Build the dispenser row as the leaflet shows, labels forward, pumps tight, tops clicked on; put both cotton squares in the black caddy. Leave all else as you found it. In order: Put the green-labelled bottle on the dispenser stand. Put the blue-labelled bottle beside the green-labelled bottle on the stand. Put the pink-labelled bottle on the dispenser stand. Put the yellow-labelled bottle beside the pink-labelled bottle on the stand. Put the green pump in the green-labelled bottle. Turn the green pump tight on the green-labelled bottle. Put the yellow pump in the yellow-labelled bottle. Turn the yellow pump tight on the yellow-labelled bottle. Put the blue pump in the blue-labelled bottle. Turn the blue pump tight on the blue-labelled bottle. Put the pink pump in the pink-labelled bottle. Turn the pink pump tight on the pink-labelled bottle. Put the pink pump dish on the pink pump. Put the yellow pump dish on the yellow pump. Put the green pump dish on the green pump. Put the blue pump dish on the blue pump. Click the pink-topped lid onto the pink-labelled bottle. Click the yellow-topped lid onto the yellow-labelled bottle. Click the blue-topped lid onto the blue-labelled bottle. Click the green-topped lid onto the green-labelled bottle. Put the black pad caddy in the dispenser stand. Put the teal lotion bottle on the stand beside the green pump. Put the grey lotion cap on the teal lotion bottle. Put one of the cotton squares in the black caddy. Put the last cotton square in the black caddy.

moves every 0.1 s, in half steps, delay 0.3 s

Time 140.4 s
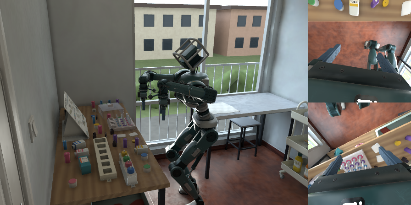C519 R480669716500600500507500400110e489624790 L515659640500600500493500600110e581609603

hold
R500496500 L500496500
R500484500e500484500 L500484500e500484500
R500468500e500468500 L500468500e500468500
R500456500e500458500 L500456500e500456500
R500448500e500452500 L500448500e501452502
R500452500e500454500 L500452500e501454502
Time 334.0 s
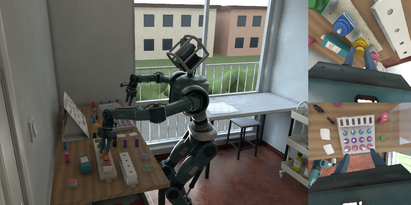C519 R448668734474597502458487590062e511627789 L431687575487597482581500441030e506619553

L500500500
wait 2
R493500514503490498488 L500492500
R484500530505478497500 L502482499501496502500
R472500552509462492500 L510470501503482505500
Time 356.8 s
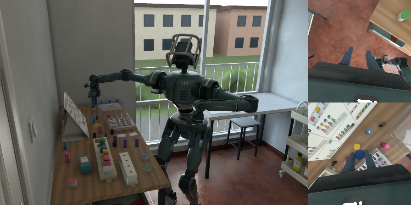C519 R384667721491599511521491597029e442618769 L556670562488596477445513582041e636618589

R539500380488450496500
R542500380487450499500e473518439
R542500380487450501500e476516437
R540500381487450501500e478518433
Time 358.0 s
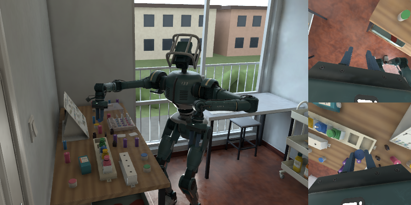C519 R410668643499597477418512556029e428631729 L556670562488597477445513582041e636617589

R539522384484452515500
R537522388484454515500
R529520409487464513500
R521514434490474511500
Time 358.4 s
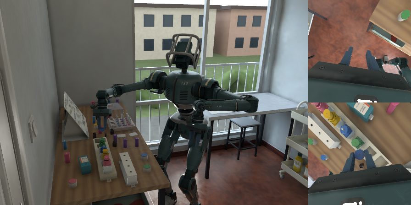C519 R419673617501594466403509521029e430635711 L556670562488596477445513582041e636617589

R510510465494486506500
R502506489497496502500
R500504500
R498502501
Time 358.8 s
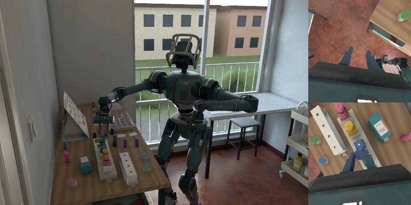C519 R425677599502591459400500496029e434638696 L556670562488597477445513582041e636617589

R498502501
hold
hold
R501502497
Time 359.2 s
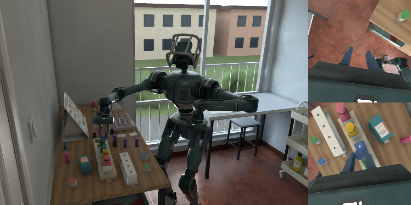C519 R425678599502591457400500496029e435638696 L556670562488597477445513582041e636617589

R499506491
R500510481
R499512477
R499514477
R499514479
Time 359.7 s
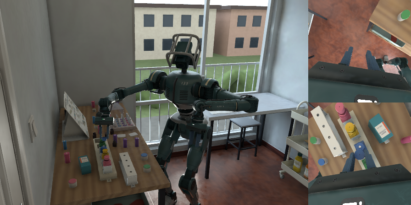C519 R425679598502591458400500496029e435638695 L556670562488597477445513582041e636617589

R500516486
R500516493
R499514498
R500510500500502500500
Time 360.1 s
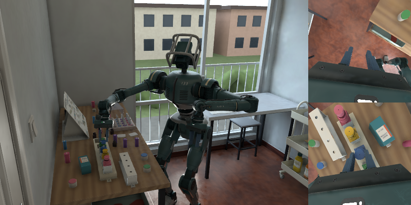C519 R425682593502591458400500496029e438639690 L556670562488597477445513582041e636617589

R500510500500514500500
R500510500500528500500
R498506501500534500500
R500506500500536500500
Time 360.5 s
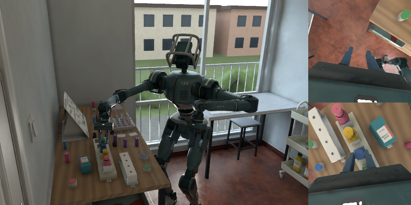C519 R425684592502591458400500496029e438640689 L556670562488597477445513582041e636617589

R500508500500536500500
R501510502502534499500
R501510502502522499500
hold
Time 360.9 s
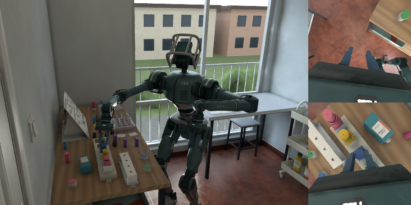C519 R425685592492590458402500519029e438641690 L556670562488596477445513582041e636617589

hold
R502514499
R501520497
R499522498
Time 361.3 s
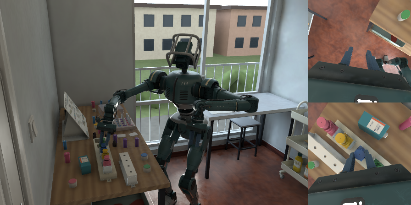C519 R425685592485590460407500536029e439641689 L556670562488596477445513582041e636617589

R499526498
hold
hold
R500518500
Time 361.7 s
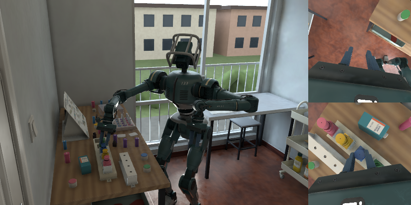C519 R425686592484590459407500536029e439641689 L556669562488596476445513582041e636617589

R501510502
R501502502
R502492503
R501488502
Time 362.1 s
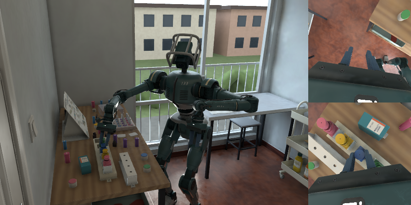C519 R425686592484590459407500536029e439641689 L556670562488596476445513582041e636617589

R500488500
hold
hold
hold
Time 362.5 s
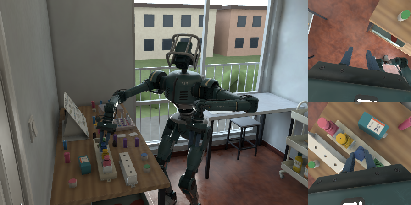C519 R425684592485591460406500535029e439640689 L556670562488597477445513582041e636617589

R501504502
R501508502
R500510500
R500508500
hold
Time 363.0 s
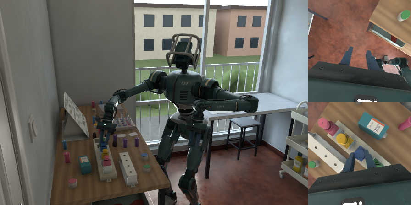C519 R425684592485591460406500535029e439640689 L556670562488597477445513582041e636617589

R500502500500500500511
hold
hold
hold
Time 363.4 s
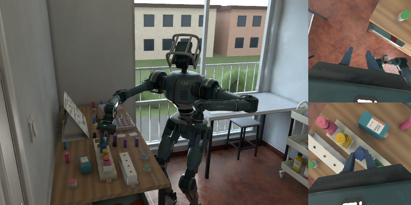C519 R425686592485591460406500535030e439641689 L556670562488597477445513582041e636617589

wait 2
R500490500
R500480500
R500462500
R500450500
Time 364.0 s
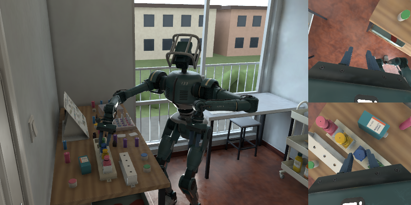C519 R425686592485591460406500535040e439641689 L556670562488597477445513582041e636617589

R500452500
R501466502
R500482500
hold
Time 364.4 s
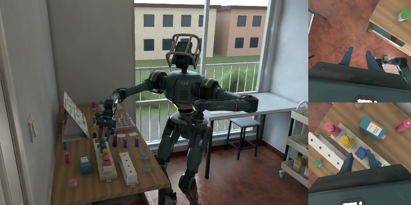C519 R425677592485591460406500535040e438637688 L556670562488597477445513582041e636617589

hold
R500500500 B500501500
B504505504
B510512511
B517520519
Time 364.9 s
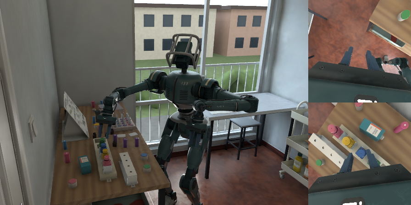C519 R425674592485591460406500535040e438635688 L556670562488597477445513582041e636617589

B522526525
B525530529
B525531529
B524528527
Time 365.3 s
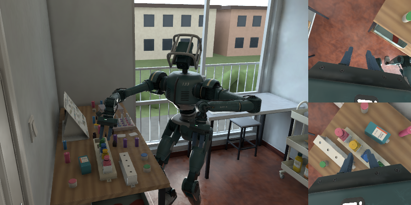C519 R430674583486591460405500532040e440635679 L561669556489596476442513580041e641617586

B519523522
B513516516
B507508508
B505505505
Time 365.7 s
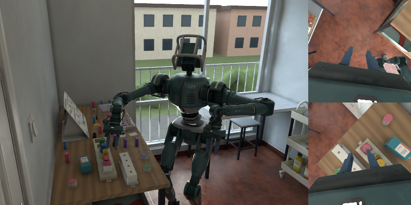C519 R445674555490591459403500524040e446635652 L578670540491597475435513575041e655617577

B510509510
B519518518
B527525525
B532530529
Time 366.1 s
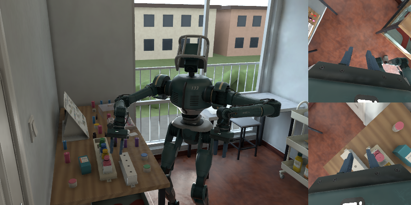C519 R451674545491591459402500521040e449635642 L585670535492597475433513573041e660617574

B532530530
B529527527
B523521522
B514513514
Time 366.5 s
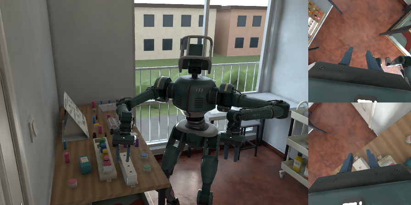C519 R464674524494591458401500514040e455635620 L598670523494596475428513568041e671617567

B507506507
B510506508
B521514518
B534523530
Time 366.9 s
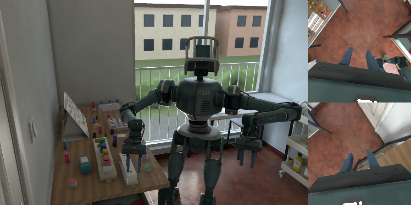C519 R478674503497591458400500507040e463635599 L612670511495597475424513563041e681617560

B541528536
B542528536
B536524531
B524516521
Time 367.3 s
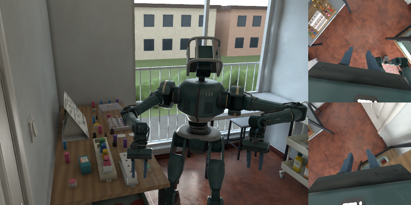C519 R488674489499590457400500502040e468635584 L621669504497596474420514559041e688617556

B510507509
hold
hold
hold
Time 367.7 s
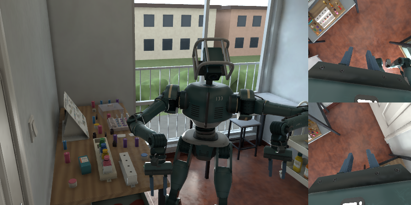C519 R507674463503591458400500493040e479635556 L639670490499597474415513552041e700617549

hold
hold
hold
R483504511502506499520
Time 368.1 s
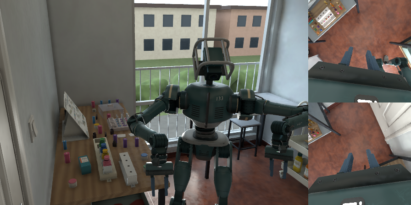C519 R507674464503591458400500493040e479635556 L639670491499596474415513551041e701617549

R463508524503512498500
R437516543504522500500
R415520557506528498500
R402524566508532497500
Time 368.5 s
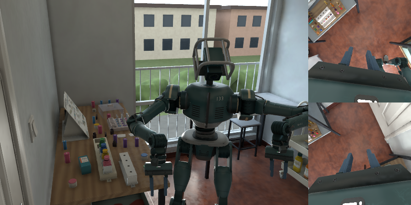C519 R505674465502591458400500496047e478635556 L639670491499597474415513551041e701617549

R399524568508536497500
R400526570506536498500
R396526572504536500500
R395524570504536500500
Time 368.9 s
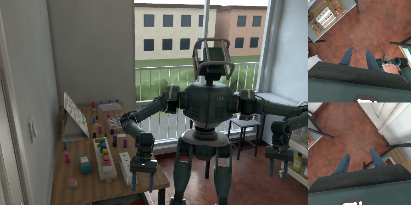C519 R486679477495593463402501517060e467637567 L639670491499597474415513551041e701617549

R399524568504536500500
R399524568503536501500
R397524569502536503500
R395524570502536503500
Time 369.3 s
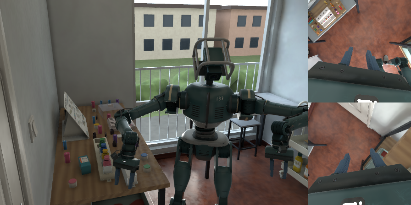C519 R464684493486594468410501544060e457638582 L639670491499597474415513551041e701617549

R398524571499536503500
R398524571499536503500
R395524570498536504500
R399524568498536504500
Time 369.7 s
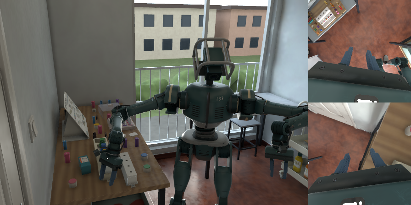C519 R441689508477594475425499567060e452636595 L639670491499597474415513551041e701617549

R399522568496536505500
R400522567497536507500
R407522563497532507500
R426518551496524505500
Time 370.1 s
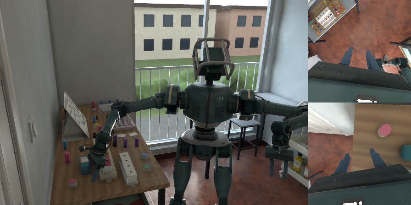C519 R419695523468593481447499585060e449634606 L639670491499597474415513551041e701617549

R451510534498516504500
R474504519
R490502507500502500500
hold
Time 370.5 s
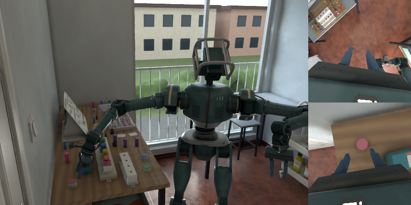C519 R401699535461591486465500594060e448633612 L639670491499597474415513551041e701617549

hold
hold
R499508498
R495514496
R490524495
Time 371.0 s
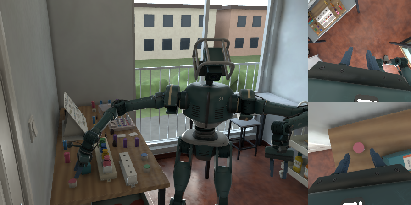C519 R399699537460591486467500595060e448633612 L639670491499597474415513551041e701617549

R487530494499500503500
R486534493
R486532493
R487528494
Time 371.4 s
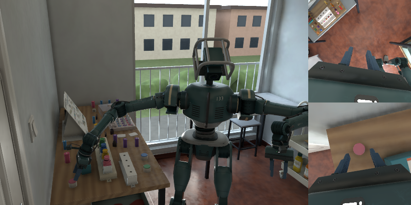C519 R397703536460591486467500595060e448635610 L639670491499597474415513551041e701617549

R489524498
R492518498
R493512497
hold
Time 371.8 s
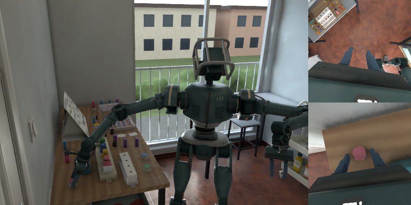C519 R394709535459590486467500595060e450638606 L639670491499597474415513551041e701617549

R499502498
hold
hold
hold
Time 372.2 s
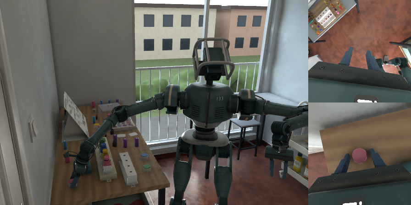C519 R393712534459590486467500595060e450640604 L639670491499597474415513551041e701617549

hold
hold
R499500503
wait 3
R500500500500500500465
hold
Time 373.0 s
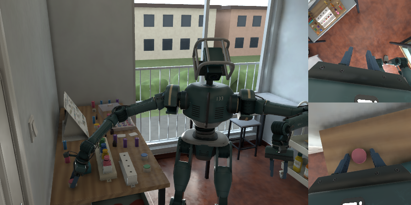C519 R393712534459590486467500595060e450640605 L639670491499597474415513551041e701617549

hold
hold
hold
hold
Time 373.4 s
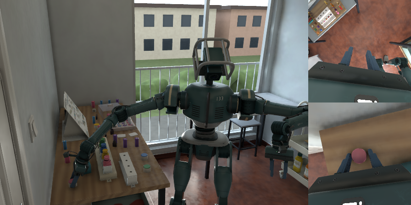C519 R393712534459590486467500595045e450640605 L639670491499597474415513551041e701617549

hold
hold
R500490500
R503480498500498500500
R515464497502494499500e493476514
